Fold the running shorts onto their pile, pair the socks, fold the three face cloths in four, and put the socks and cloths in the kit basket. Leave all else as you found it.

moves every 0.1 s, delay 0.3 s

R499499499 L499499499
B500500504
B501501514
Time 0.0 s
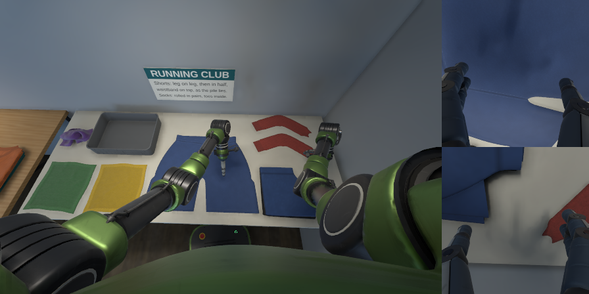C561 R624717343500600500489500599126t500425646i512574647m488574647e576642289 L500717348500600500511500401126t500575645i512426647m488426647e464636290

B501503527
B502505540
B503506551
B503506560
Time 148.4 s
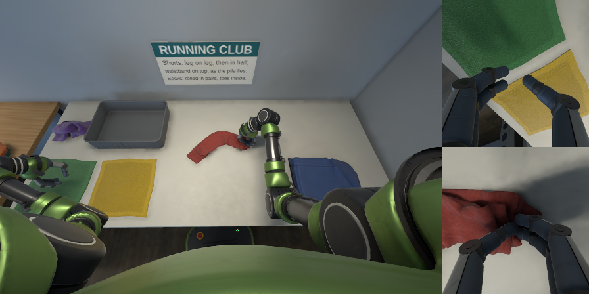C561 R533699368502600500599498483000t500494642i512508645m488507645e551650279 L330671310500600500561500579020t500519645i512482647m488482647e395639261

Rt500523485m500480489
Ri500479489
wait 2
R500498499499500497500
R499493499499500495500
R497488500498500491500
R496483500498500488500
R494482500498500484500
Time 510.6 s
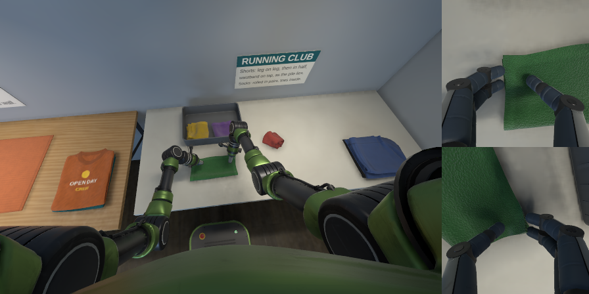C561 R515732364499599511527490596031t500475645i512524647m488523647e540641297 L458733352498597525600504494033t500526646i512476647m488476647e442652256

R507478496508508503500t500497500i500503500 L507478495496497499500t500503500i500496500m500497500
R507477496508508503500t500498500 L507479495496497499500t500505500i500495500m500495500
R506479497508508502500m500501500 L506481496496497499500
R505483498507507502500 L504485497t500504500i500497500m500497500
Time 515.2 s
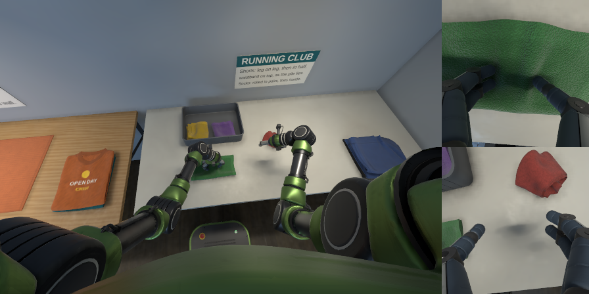C561 R567703366496594534600504501089t500446645i512552647m488552647e556653266 L487737349498600499599502511049t500532644i512465646m488465646e449649270

Lt500507502i500496501m500496501
Lt500511502i500492501m500492501
Lt500512501i500492501m500492501
Lt500510501i500492501m500493501
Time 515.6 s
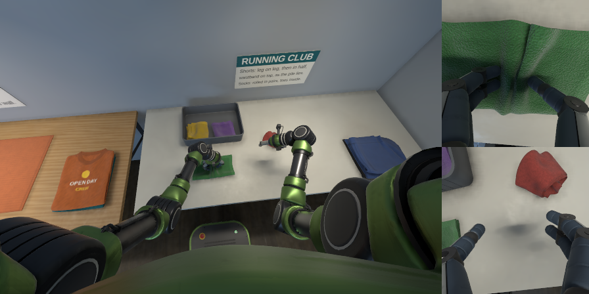C561 R567703366496594534600504501089t500446645i512552647m488552647e556653266 L487737349498600499599503511039t500527644i512471646m488471646e449649270

L499502498t500508500m500494500
Li500495500
Lt500502500i500499500m500499500
Lt500490499i500507499m500508499
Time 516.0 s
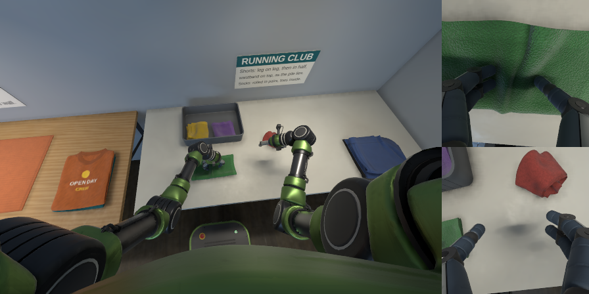C561 R566703366496594534600504501089t500446645i512552647m488552647e556653266 L487737349498600499599502511055t500537645i512464646m488464646e449649270

Lt500479497i500516498m500517498
Lt500468491i500525495m500525495
Lt500473492i500522495m500522495
Lt500485496i500515497m500514497
Lt500498502i500506501m500505501
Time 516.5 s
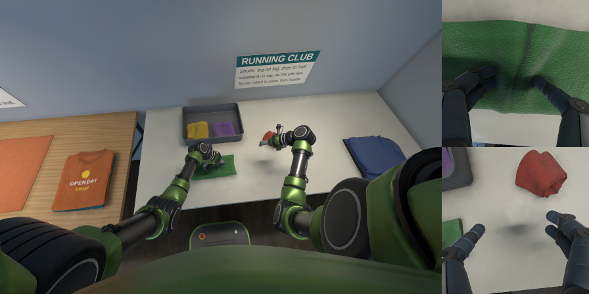C561 R567703366496594534600504501089t500446645i512552647m488552647e556653266 L487737349498600499599502511047t500532644i512467646m488468646e449649270

Lt500501502i500502501m500502501
Lt500508503i500496502m500496502
Lt500515504i500489502m500488502
Lt500517504i500486502m500486502
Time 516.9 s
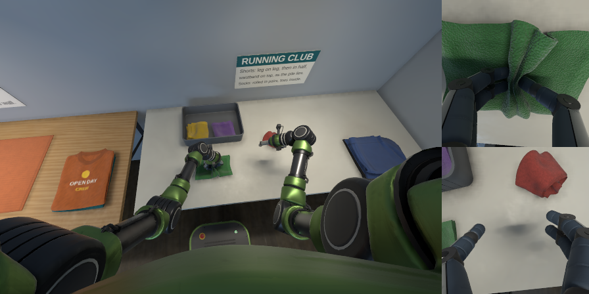C561 R567703366496594534600504501089t500446645i512552647m488552647e556653266 L487737349498600499599503511012t500512640i512484643m488484643e449649270

Lt500515503i500486502m500487502
Lt500512502i500489502m500490502
Lt500510501i500492501m500492501
Li500494501
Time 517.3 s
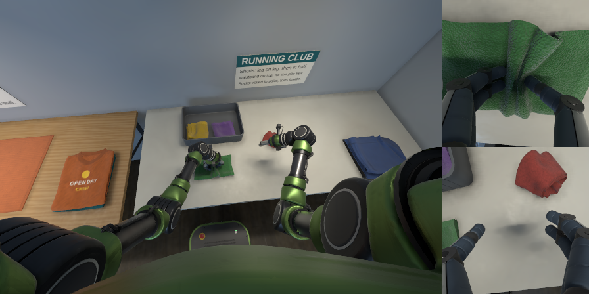C561 R566703366496594534600504501089t500446645i512552647m488552647e556653266 L487737349498600499599502511031t500524644i512477645m488476645e449649270

Lt500496500i500503500m500503500
Lt500482496i500514497m500514497
Lt500470490i500523494m500523494
Lt500468487i500526492m500526492
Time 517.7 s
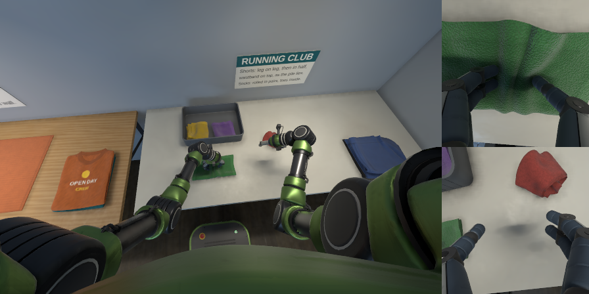C561 R567703366496594534600504501089t500446645i512552647m488552647e556653266 L487737349498600499599502511050t500535645i512467647m488467647e449649270

Lt500481492i500517495m500517495
Lt500493499i500508499m500508499
Lt500496500i500506500m500506500
Lt500503503i500499502m500499502
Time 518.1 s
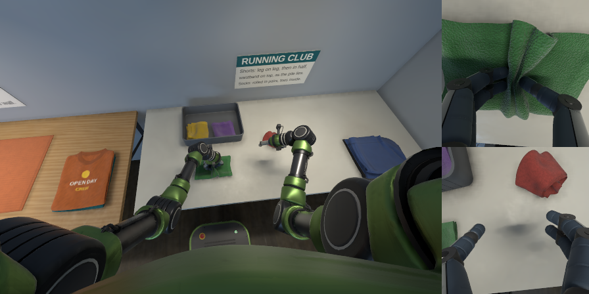C561 R566703366496594534600504501089t500446645i512552647m488552647e556653266 L487737348498600499599502511015t500514640i512482643m488482643e449649270

Lt500512504i500492502m500492502
Lt500514504i500489502m500489502
Lt500514503i500489502m500489502
Lt500511503i500491502m500491502
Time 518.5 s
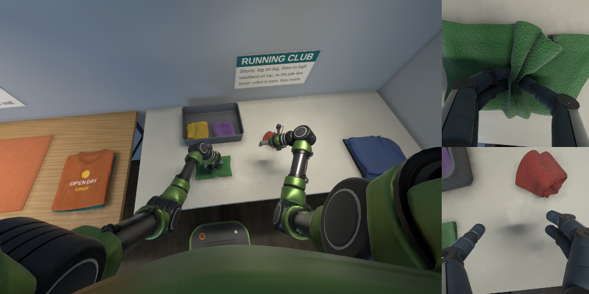C561 R567703366496594534600504501089t500446645i512552647m488552647e556653266 L487737349498600499599503511010t500512641i512485644m488485644e449649270

Lt500509502i500493502m500493502
hold
Lt500497500i500502500m500502500
Lt500485496i500511497m500511497
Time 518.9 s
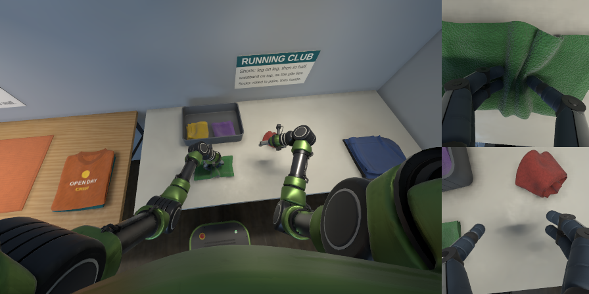C561 R567703366496594534600504501089t500446645i512552647m488552647e556653266 L487737349498600499599502511034t500526645i512475646m488475646e449649270

Lt500474491i500520494m500520494
Lt500473488i500522493m500522493
Lt500485494i500514496m500514496
Lt500494499i500507499m500506499
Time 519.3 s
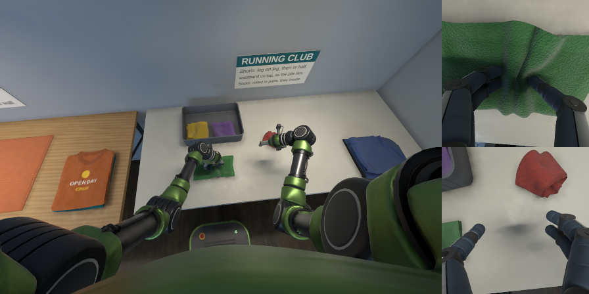C561 R566703366496594534600504501089t500446645i512552647m488552647e556653266 L487737349498600499599502511038t500528646i512473647m488473647e449649270

Lt500496500i500505500m500505500
Lt500501502i500500501m500500501
Lt500509504i500494503m500494503
Lt500510505i500494503m500494503
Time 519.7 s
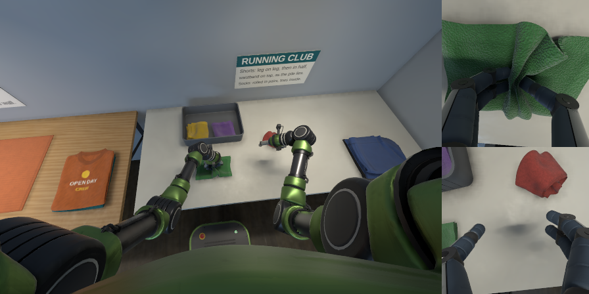C561 R567703366496594534600504501089t500446645i512552647m488552647e556653266 L487737348498600499599503511009t500512641i512486644m488486644e449649270

Lt500503502i500499501m500499501
Lt500492497i500506498m500506498
Lt500485494i500512496m500512496
Lt500488495i500510497m500510497
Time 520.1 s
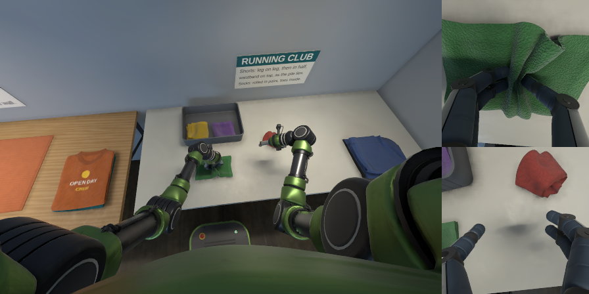C561 R566703366496594534600504501089t500446645i512552647m488552647e556653266 L487737349498600499599502511018t500518645i512482646m488482646e449649270

Lt500492497i500506498m500506498
Lt500487494i500511496m500511496
Lt500483492i500514495m500514495
Lt500476487i500520492m500520492
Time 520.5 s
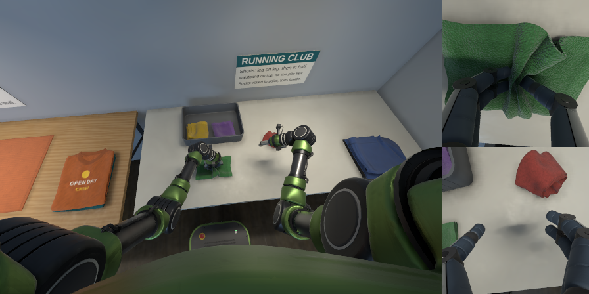C561 R567703366496594534600504501089t500446645i512552647m488552647e556653266 L487737349498600499599503511009t500513643i512486645m488487645e449649270

Lt500475486i500521491m500521491
Lt500474485m500521490
Li500521490
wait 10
Lt500479489i500517493m500517493
Lt500482492i500514495m500514495
Lt500484493i500512495m500512495
Lt500493497i500506498m500505498
Lt500505501i500496501m500495501
Lt500509503i500493502m500492502
Lt500509503i500492502m500492502
Lt500508502i500492501m500493501
Lt500507501i500494501m500494501
Lt500506501i500495501m500495501
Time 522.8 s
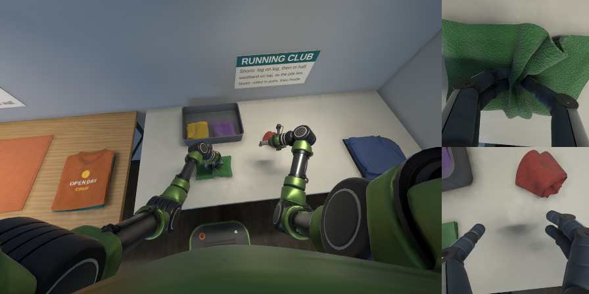C561 R566703366496594534600504501089t500446645i512552647m488552647e556653266 L487737349498600499599503511012t500515644i512486645m488485645e449649270

Lt500508501i500493501m500493501
Lt500508501
Lt500510501i500491501m500491501
Lt500509500m500492500
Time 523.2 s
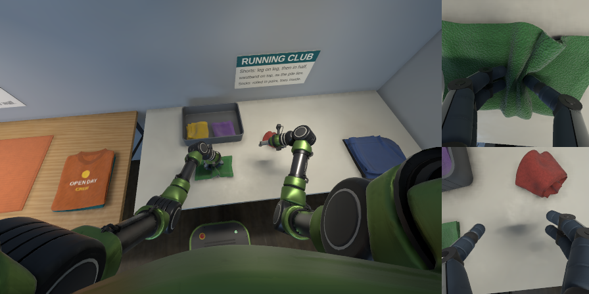C561 R567703366496594534600504501089t500446645i512552647m488552647e556653266 L487737349498600499599502511026t500522645i512479646m488479646e449649270

Lt500509500i500492500m500491500
Lt500507500i500493500
Lt500506501i500494500m500495500
Lt500497499i500503499m500503499
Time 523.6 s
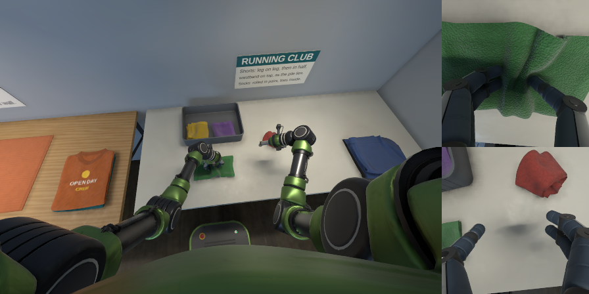C561 R566703366496594534600504501089t500446645i512552647m488552647e556653266 L487737349498600499599502511040t500529646i512472647m488472647e449649270

Lt500484497i500514498m500513498
Lt500472491i500523494m500522494
Lt500469488i500525493m500525493
Lt500481493i500517495m500517495
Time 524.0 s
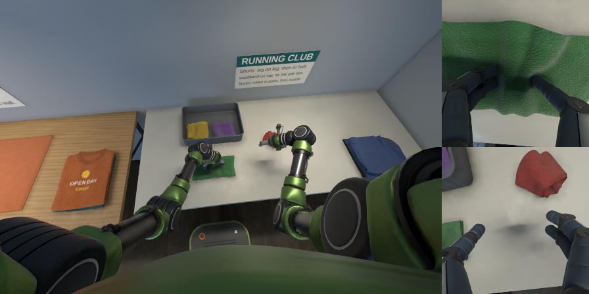C561 R567703366496594534600504501089t500446645i512552647m488552647e556653266 L487737349498600499599502511049t500534645i512467646m488467646e449649270

Lt500494499i500508499m500508499
Lt500500502i500504501m500502501
Lt500502503i500501502m500500502
Lt500503503i500500502m500499502
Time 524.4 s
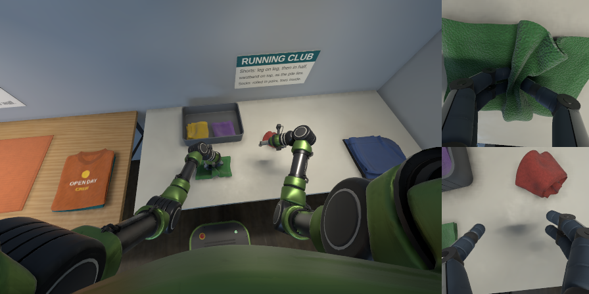C561 R567703366496594534600504501089t500446645i512552647m488552647e556653266 L487738348498600499599503511008t500511639i512486642m488486642e449649270

L499501499t500503502i500499501
Lt500502502m500499501
Lt500502502i500499501
Lt500503501i500498501m500498501
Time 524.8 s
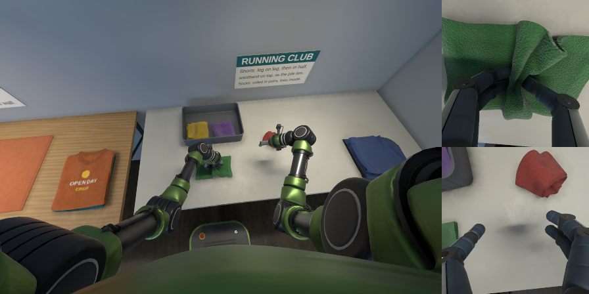C561 R566703366496594534600504501089t500446645i512552647m488552647e556653266 L487737349498600499599502511013t500516643i512485645m488485645e449649270

Lt500507501i500494501m500494501
Lt500511501i500489501m500490501
Lt500511501i500489501m500489501
Lt500510501i500489501m500490501
Lt500508501i500491501m500492501
Li500493501m500493501
Li500496501m500496501
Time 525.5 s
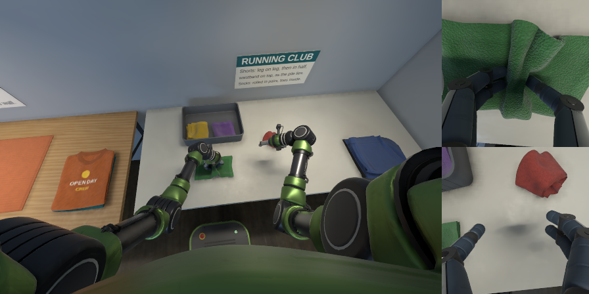C561 R566703366496594534600504501089t500446645i512552647m488552647e556653266 L487737349498600499599502511029t500524644i512478646m488478646e449649270

Lt500495499i500504499m500504499
Lt500481494i500515496m500516496
Lt500470488i500524492m500525492
Lt500471487i500524492m500524492
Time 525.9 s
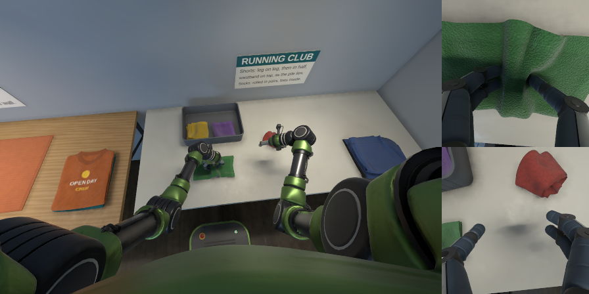C561 R567703366496594534600504501089t500446645i512552647m488552647e556653266 L487737349498600499599502511041t500529645i512471646m488471646e449649270

Lt500484494i500515496m500515496
Lt500492499i500509499m500508499
Lt500497501i500505500m500505500
Lt500498501i500503500m500503500
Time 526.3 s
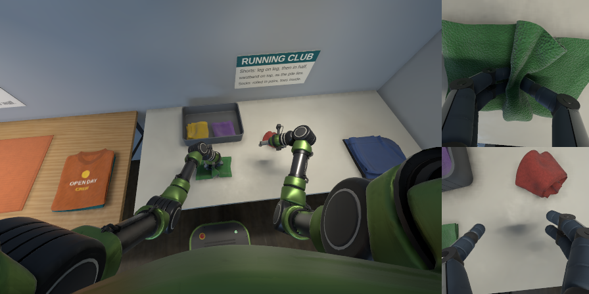C561 R567703366496594534600504501089t500446645i512552647m488552647e556653266 L487738348498600499599503511008t500511639i512486642m488486642e449649270

Lt500497500i500504500m500505500
hold
Lt500492498i500508498m500508498
Lt500482492i500516494m500516494
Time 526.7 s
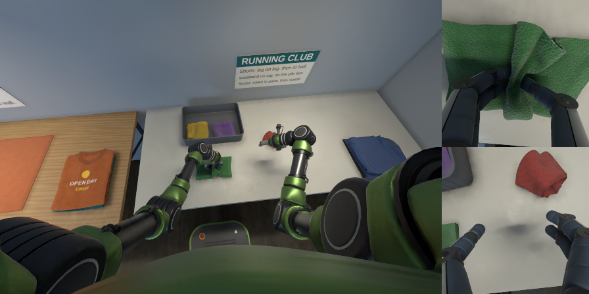C561 R566703366496594534600504501089t500446645i512552647m488552647e556653266 L487737349498600499599502511009t500512642i512486645m488487645e449649270

Lt500478488i500519491m500519491
Lt500477487i500521491m500521491
Lt500477486m500521490
Lt500477487i500521491
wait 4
L499497498
L499492498
L500485499
L500479500
L500476499
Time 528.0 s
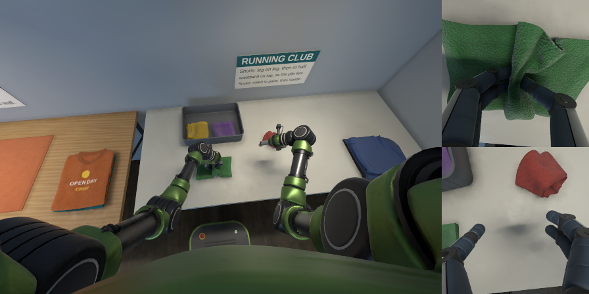C561 R567703366496594534600504501089t500446645i512552647m488552647e556653266 L487737349497600499599503511005t500510642i512488645m488488645e449649270

L499476499501500500500
L499475499
L499475499
L499476499501499500500
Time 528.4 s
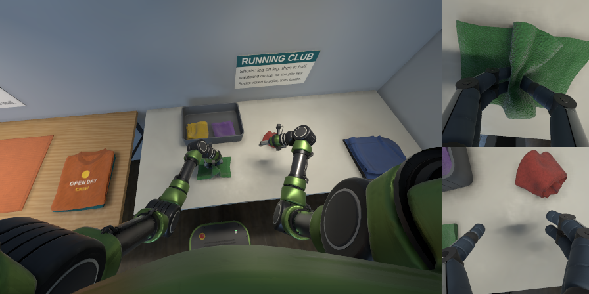C561 R567703366496594534600504501089t500446645i512552647m488552647e556653265 L487731348498600499599503511005t500510642i512488645m488488644e449650267

L499476500502499499500
L499476500
L499476500502500499500
L499478499502500499500
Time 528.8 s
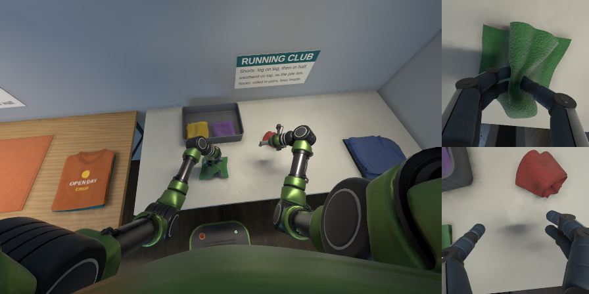C561 R567703366496594534600504501089t500446645i512552647m488552647e556653266 L487723348498600500599502511005t500510642i512488645m488488644e448650264

L500480499502500499500
L500484499502500499500
L500488499
L499493499
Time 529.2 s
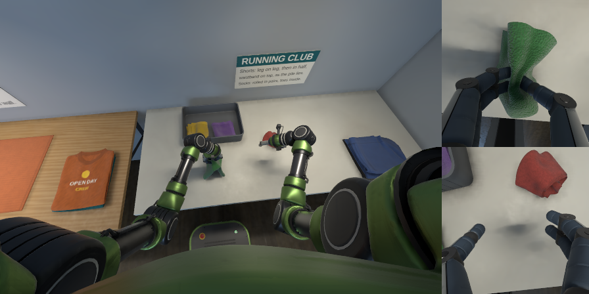C561 R567703366496594534600504501089t500446645i512552647m488552647e556653266 L487714349499600503599501512005t500511642i512489645m488489644e447651262

hold
hold
hold
L500499499
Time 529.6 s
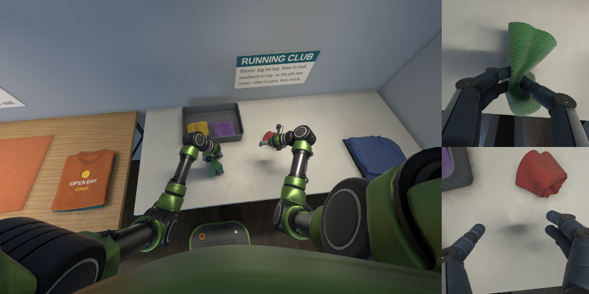C561 R567703366496594534600504501089t500446645i512552647m488552647e556653266 L487709349500600505599500512005t500511642i512489645m488489644e447651261

hold
hold
hold
hold
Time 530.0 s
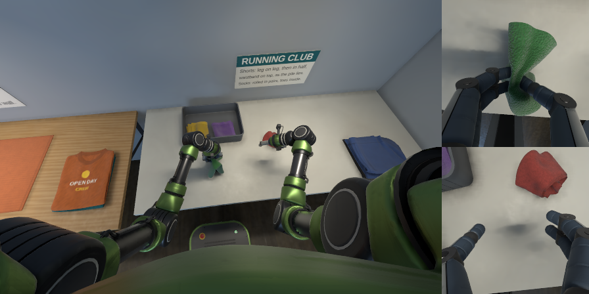C561 R567703366496594534600504501089t500446645i512552647m488552647e556653266 L487709349500600505599500512005t500511642i512489645m488489644e447651261

hold
hold
hold
hold
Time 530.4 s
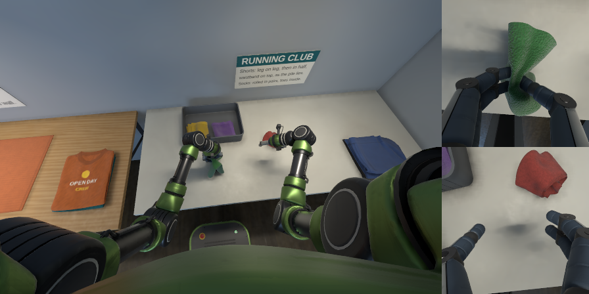C561 R567703366496594534600504501089t500446645i512552647m488552647e556653266 L487709349499600505599500512005t500511642i512489645m488489644e447651261

hold
hold
hold
hold
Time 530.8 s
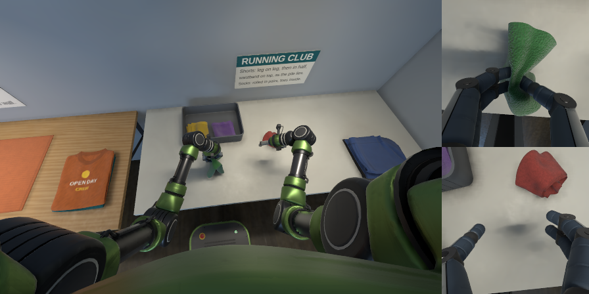C561 R567703366496594534600504501089t500446645i512552647m488552647e556653266 L487709349500600505599500512005t500511642i512489645m488489644e447651261

hold
hold
hold
hold
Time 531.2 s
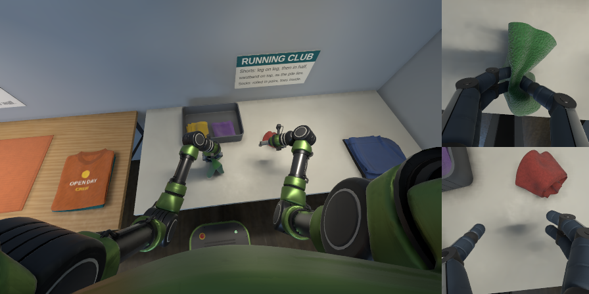C561 R567703366496594534600504501089t500446645i512552647m488552647e556653266 L487709349500600505599500512005t500511642i512489645m488489644e447651261

hold
hold
hold
hold
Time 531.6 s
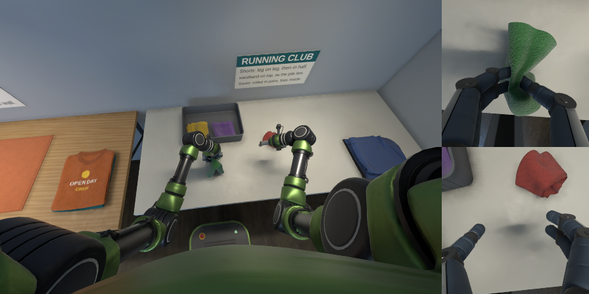C561 R567703366496594534600504501089t500446645i512552647m488552647e556653266 L487709349500600505599500512005t500511642i512489645m488489644e447651261

hold
hold
hold
hold
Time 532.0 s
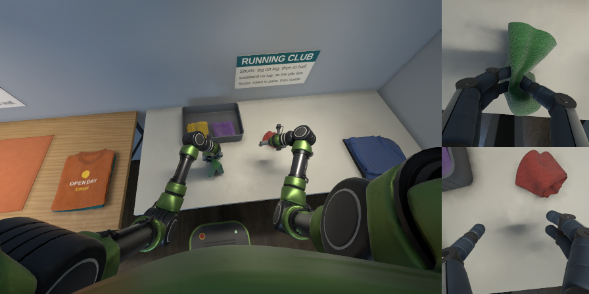C561 R567703366496594534600504501089t500446645i512552647m488552647e556653266 L487709349500600505599500512005t500511642i512489645m488489644e447651261

hold
L499493499501499500500
L500485500502499500500
L500475501503499499500
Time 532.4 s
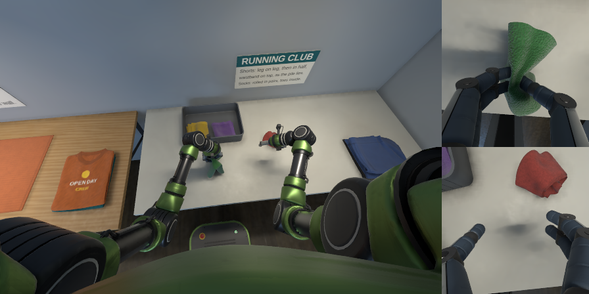C561 R567703366496594534600504501089t500446645i512552647m488552647e556653266 L487709349500600505599500512005t500511642i512489645m488489644e447651261

L501469503503499499500
L502466506503499499500
L503465509503499499500
L504467513503498498500
